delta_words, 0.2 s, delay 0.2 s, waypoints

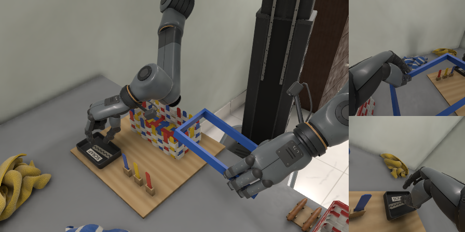R -227 573 612, -31 95 -8, -94 -32 -13, 10, tips 16 28 123, 25 64 125, 6 44 66, -13 42 60. L 100 477 395, -53 81 25, 66 21 72, 0, tips 17 -42 122, 25 -60 124, 6 -59 124, -13 -57 121. Camera 657, -3 64 77, 100 4 0

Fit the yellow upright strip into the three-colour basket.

R right 40 up 50 near 30 tipnear 2 ccw 1 tipright 10 open 8t500495500i500505500m500500507r500499506 L right 0 close 1t506465479i498527487m500513494r500505498
